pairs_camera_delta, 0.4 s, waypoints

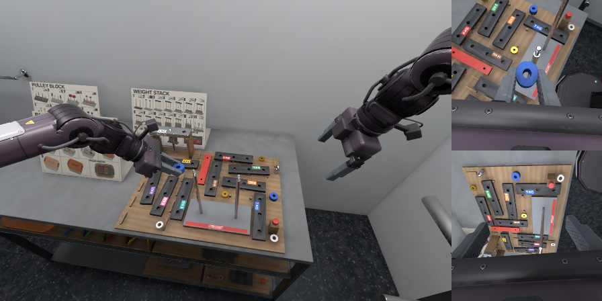R 263 14 505, -24 54 81, -12 81 -58, 110. L -152 54 598, 63 42 66, 26 68 -69, 28. Base. Camera 763, 0 -72 -70

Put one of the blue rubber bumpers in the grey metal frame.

R: position x=+1 y=+0 z=+0 | L: position x=+48 y=-11 z=-15 rotation rx=-0.2 ry=+5.6 rz=+5.9 grip=-28 | base forward=+0 left=+0 turn_left=+0.0
